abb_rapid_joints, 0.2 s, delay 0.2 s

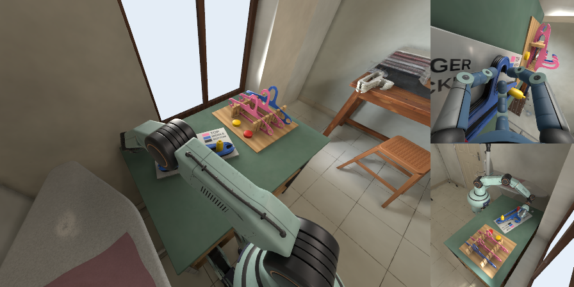R joints -16 58 59 121 -83 -24, 598 -34 54, 1 -85 -53, -43 -48 77, 21, tips 0 -19 147, 16 9 146, -15 9 147. Torso joints 182. Base. Camera 40 163 668, 52 -40 -75, -61 -80 0
MoveAbsJ [-15.7,58.3,59.0,121.3,-83.0,-24.2], vmax, fine, tool0;
g_MoveTo 20.7;
Set_thumb [0.0,-18.8,147.0];
Set_index [15.8,9.0,146.5];
Set_middle [-15.4,9.3,146.5];
Set_torso [181.8];
Set_base [0.0,0.0,0.0];

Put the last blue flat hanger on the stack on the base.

MoveAbsJ [-15.4,58.1,59.7,121.1,-82.4,-23.9], vmax, fine, tool0;
g_MoveTo 20.4;
Set_thumb [0.0,-17.8,147.0];
Set_index [16.0,8.9,146.6];
Set_middle [-14.8,9.3,146.4];
Set_base [0.0,0.1,0.0];
